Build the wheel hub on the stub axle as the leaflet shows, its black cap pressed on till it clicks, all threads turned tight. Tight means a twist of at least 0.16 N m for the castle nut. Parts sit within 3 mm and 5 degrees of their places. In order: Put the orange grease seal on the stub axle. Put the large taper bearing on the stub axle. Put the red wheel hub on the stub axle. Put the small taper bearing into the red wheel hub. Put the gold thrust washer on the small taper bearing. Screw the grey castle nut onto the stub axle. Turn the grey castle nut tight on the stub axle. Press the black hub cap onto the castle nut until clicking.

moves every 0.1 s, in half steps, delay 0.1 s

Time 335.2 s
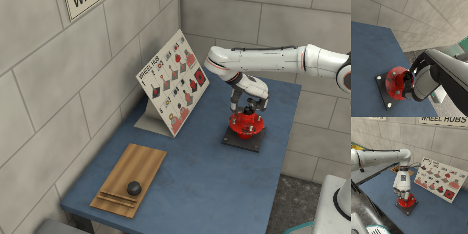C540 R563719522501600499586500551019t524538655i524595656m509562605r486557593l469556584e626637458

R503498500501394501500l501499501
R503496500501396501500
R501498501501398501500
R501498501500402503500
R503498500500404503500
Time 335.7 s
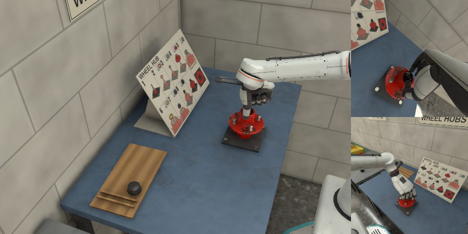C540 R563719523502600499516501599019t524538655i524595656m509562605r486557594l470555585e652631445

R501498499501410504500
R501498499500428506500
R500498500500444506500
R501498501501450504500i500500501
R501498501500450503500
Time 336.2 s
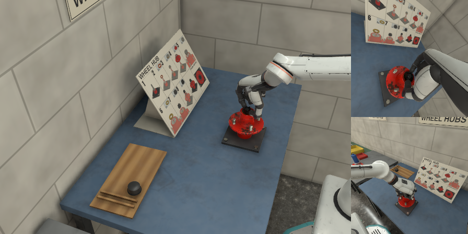C540 R563719522501600500447501585019t524538655i524595656m509562605r486557594l470555585e664633436

R500498500500454503500
R499500501500456503500
R500500500498456504500
R501500501498458504500
R501498501499456501500
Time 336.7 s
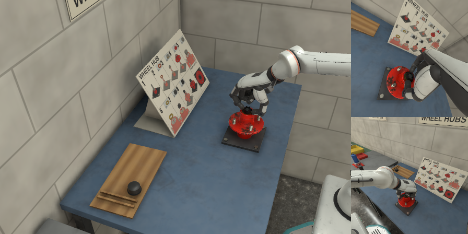C540 R563719523501600500420500560019t524538655i524595657m509562605r486557594l470555585e662633434

R499498501499454501500i500500499
R497498500499452501500
R499498501497454503500
R499498501497452503500
R500500500499444501500
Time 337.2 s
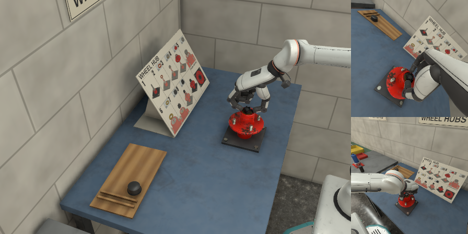C540 R563719523500600501402500519019t524538655i524595656m509562605r486557594l470555585e655632440

R500500500499436501500
R500498500496432501500
R500498500497424500500
R500500500497414500500
R500500500497430500500
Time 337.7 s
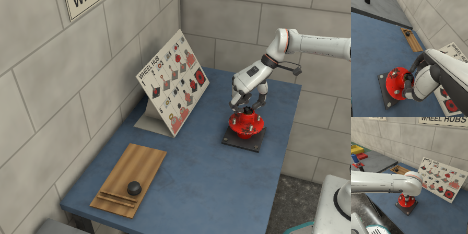C540 R562719523499600502413500451019t524538655i524595656m509562605r486557594l470555585e644633458

R500502500496466498500
hold
hold
hold
Rt500505500i500495501
Rt500511500i501490501
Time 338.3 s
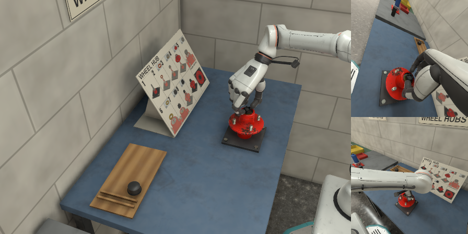C540 R562719523500600500421500439018t524539655i524594656m509562605r486557594l470555585e640634463

R501498499500502500500t500511500i501488500
R501498499t500497499i500500499
R500498497500504500500t500499498i500500498m500500498r500500498l500500499
R500500497500512500500t501504496i501496496m500500495r500500496l500500496
R501500499500542500500t501509497i501492496r500500496l501500496
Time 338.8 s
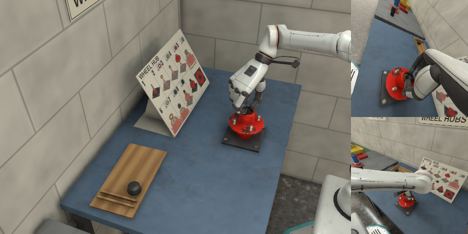C540 R562719522500600500419500441012t524542654i525588656m509562604r486557592l470555584e641634461

R503498500501574499500i501494497m500500495r500500496l501501496
R503498500501584499500t501510497i501491497m500500496r500500496l501501496
R503500500503576500500m500500496r500500496
R504500499503570500500t501509497m500500496r499501496l500501497
R504500499503562500500m500500496r499501496l500501497
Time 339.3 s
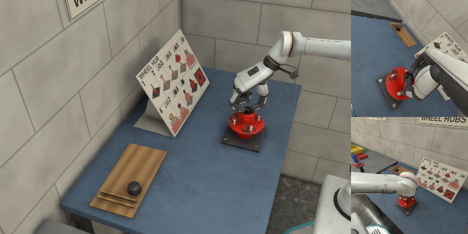C540 R562719523501600499400501502009t524544654i525587656m509562596r487557586l470556577e653631444

R504502499503554500500i502490496m500500496r500501496l500501497
R506502500503548500500m500501496r500501497l500501497
R506502500504546499500
R507504499503546497500m500502498r499502498l500501498
R507504499501546499500
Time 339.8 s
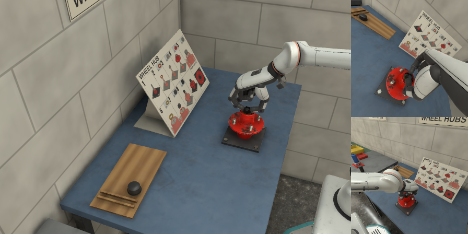C540 R562719523500600500415500552009t525545654i525588656m509563590r486559581l469559573e660632435

R507504499501544499500
R507504499501544499500m500500499r500502499
R507504499500544497500
R507504499500544497500
R507504499500548497500
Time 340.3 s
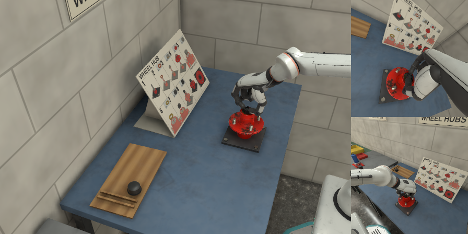C540 R562719523499600499440500580009t526546654i525588656m509564589r486561579l469559572e664633435

R508504500501552499500
R508504500501554499500
R507502499502560496500
R507502499502576496500
R507502499500592497500
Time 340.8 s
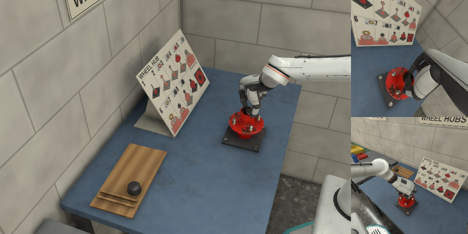C540 R563719523499600500489500599009t526545654i526588656m509564589r486561579l469559572e658632441

R506502498500596497500
R504502499499598496500
R503502497499604496500
R503502497500606497500
R503502497500606497500
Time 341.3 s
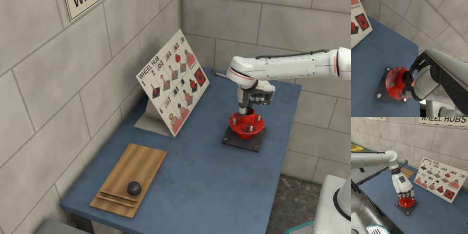C540 R563719522499600501574500568010t526544654i526586656m509564589r486561579l469559572e632634454

R501500499497606497500
R501500499497608497500
R501502499499604499500
R501502499499604501500
R500502500499604501500
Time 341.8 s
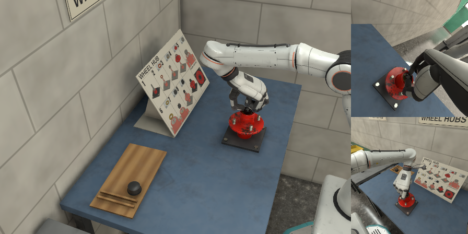C540 R563719522500600501594501465010t525543654i526586656m509564589r486561579l469559572e615644470

R500500500497596500500
R503500500497584500500
R503500500499582501500
R503500500499580501500
R503500500499580501500
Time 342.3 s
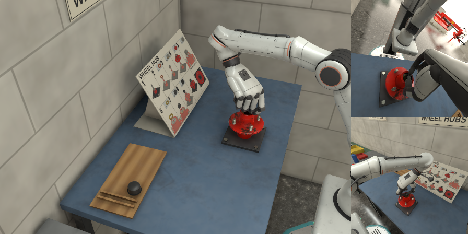C540 R562719522501600500538500408011t524543654i526585656m509564589r486561579l469559572e617646478

R504498499500556503500
R504498499500524503500
hold
hold
R503500497t501507498i501494497
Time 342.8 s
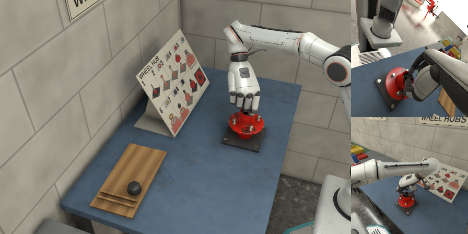C540 R562719522501600500513500401010t523543654i526585656m509564589r486561579l469559572e621644479

R503500497501498501500t500502499i500499499
R503500497501494501500t500499500i500501500
R503500497500484500500t500498500i500502500
R503500497500460500500t500498500i500503500
R501500499500436500500t500498500i499503500
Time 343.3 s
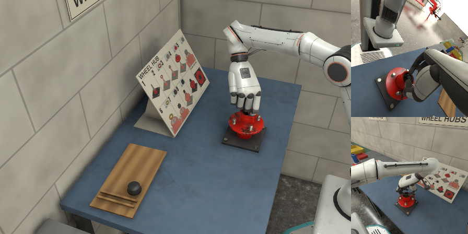C540 R563719522500600500523500403014t523541654i526587656m509564589r486561579l469559572e619645478

R501500499500424500500t500495501i499507500m500499504r500499502l500499502
R501500499500418500500t500495501m500499508r500495505l501497507
R503500497501416499500t501499500m500499508r500497508l501498505
R503500497501408499500i500501501m500500509r500499505l502497505
R504500499500400497500t501502500m500500508r500500503l501499506
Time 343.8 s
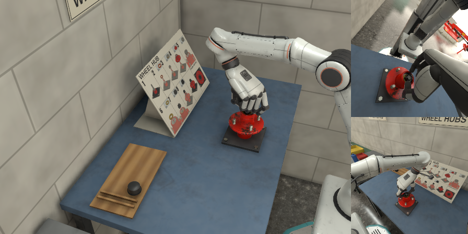C540 R563719522499600500588501452020t524537655i524594656m509563598r486557587l470556578e615645472

R504498499500394497500m500499507r500500503
R506498500501394499500r500500503l500501504
R506498500503394500500r500500503
R504498502503396500500r500500503
R503496500501396501500r500500503
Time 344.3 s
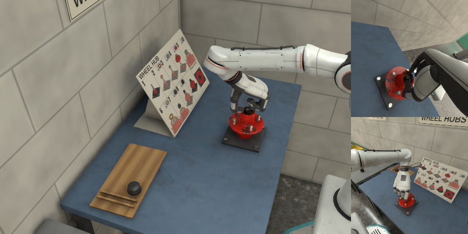C540 R563720522500600499592500539019t524538655i525594657m509561605r486557591l470556584e627636457

R503496500501394501500
R503498500501396501500i499500500l500500501
R501498501501400501500
R501498501500404503500
R501498501500406503500
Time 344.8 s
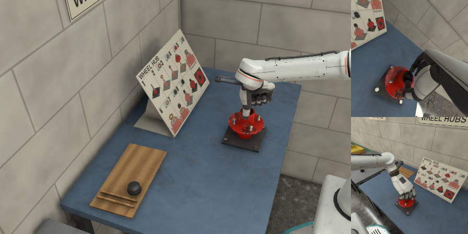C540 R563719522502600499511501599019t524538655i524594656m509561605r486557593l469556585e653631444

R501500501501416504500i500501500
R500500500501434504500
R501500499501446504500
R500500500498450504500
R500498500498452504500
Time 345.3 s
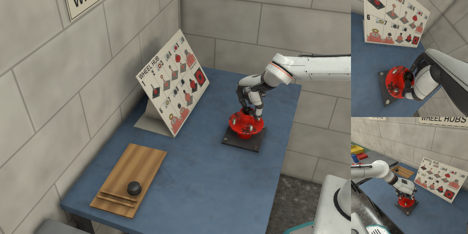C540 R563719522501600500449501586019t524538655i524595656m509561605r486557593l469556585e664633436

R499498501500454503500
R500498500500456503500
R500500500498458504500
R501498501498458504500
R500498503499456501500
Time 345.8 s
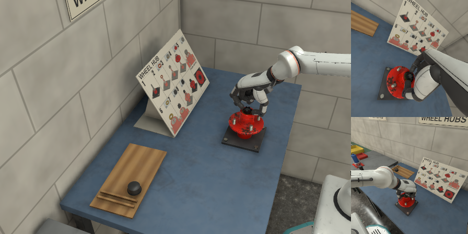C540 R563719523501600500418500557019t524538655i524595656m509561605r486557593l469556585e662633434

R499498501499454501500
R500498500499452501500
R500498500498452504500
R499498501497450503500
R499498501499442501500
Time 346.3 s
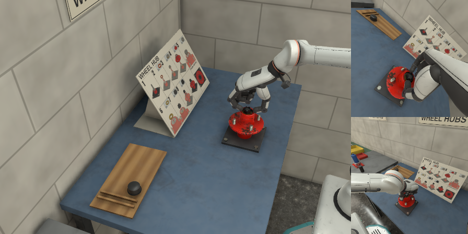C540 R563719523500600501402500520019t524538655i524595656m509561605r486557593l469556585e655632441

R500500500499434501500
R499500499497430500500
R500500500497420500500
R500498500497416500500
R500500500496442498500
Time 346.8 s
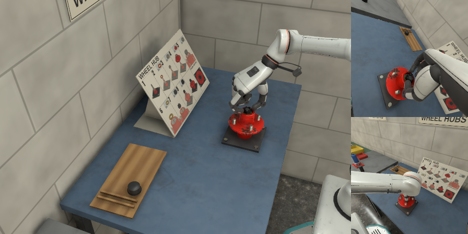C540 R562719523499600502411500454019t524538655i524595656m509561605r486557593l469556585e643633459

R500500500496476498500
hold
hold
Rt500502500i500498500
Rt500505500i500495500
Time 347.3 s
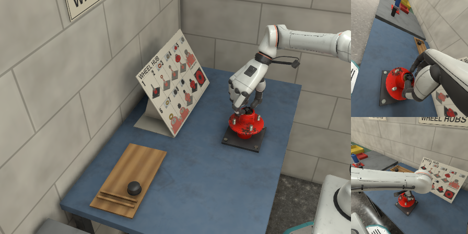C540 R562719523500600500421500439019t524538655i524595656m509561605r486557593l469556585e641634462

hold
R501498499500502500500i500495500
R501498499500504500500t500497500i501495500
R501500499500512500500i501495500
R501500499500542500500i501495500
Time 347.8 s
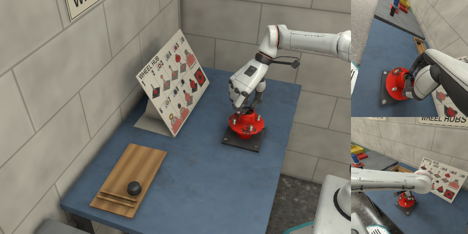C540 R562719523500600500416500446014t524539655i525587657m509561605r486557593l469556585e641634461

R503498500500572500500i500495500
R503498500501582499500t501505498i500497498l501500499
R504500502503576500500t501512496i501491495m500500496r500500497l501500497
R504500502503572500500t502518494i503485492m500499495r500500496l501500496
R506498500503562500500t502519493i504481490m500500495r500500496
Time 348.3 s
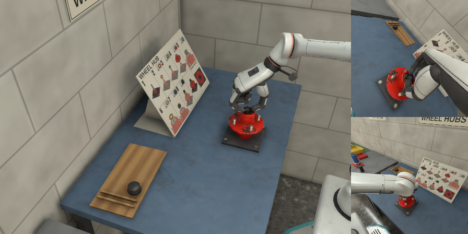C540 R562719523501600499400501507010t525543654i525587657m509561602r486557591l470556582e652631444

R506500500503554500500m500500495r500500496l501501496
R506502500504550499500t501519492i503479489m500500495r500500496
R506502500504548499500m500500496r500501496l501501497
R507502502503546500500m500500496r499501496l500501497
R508502500501546499500m500500496r499501496l500501497
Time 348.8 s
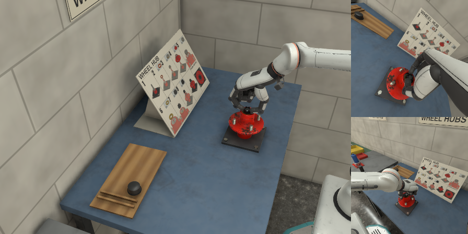C540 R562719523500600499415500552008t526545654i525588658m509561595r486558585l470557577e660632435

R507502499501544499500
R507502499501544499500t499516492m500501497r500501497l500501497
R507502499501542499500
R507502499501544499500
R507502499500548497500m500502499r499502499l500501499
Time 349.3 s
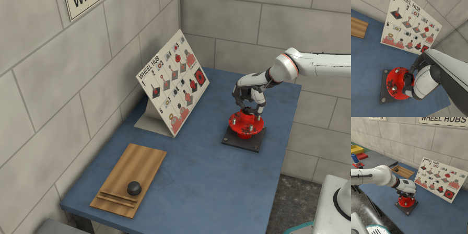C540 R562719523499600500448500585008t527546654i525588658m509562590r486559580l469559573e664633435

R507502499500550497500
R508502500501550499500
R510502499501562499500r500502499
R510502499500576497500i504478488
R509500498500586497500
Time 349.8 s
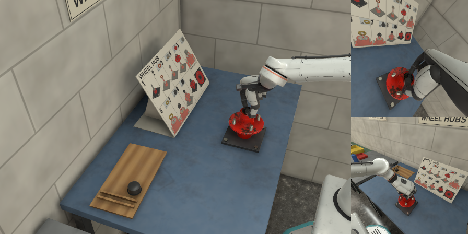C540 R562719523498600500496500600009t527545654i525587658m509564589r486561579l469560572e658632441

R509500498500596497500
R509500498499600496500
R507500496499604496500
R506500495499602496500
R504500496499602499500
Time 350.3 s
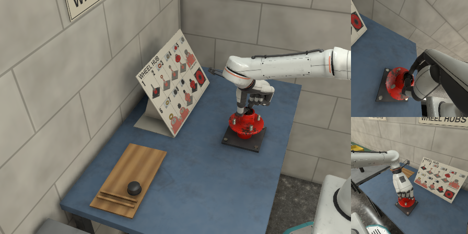C540 R563719523499600501578500562010t527544654i525585657m509564589r486561579l469560572e632634454

R503500495499604499500
R503500495499602499500t497519492
R502500496499604499500
R502498496499604499500
R500500494497602500500
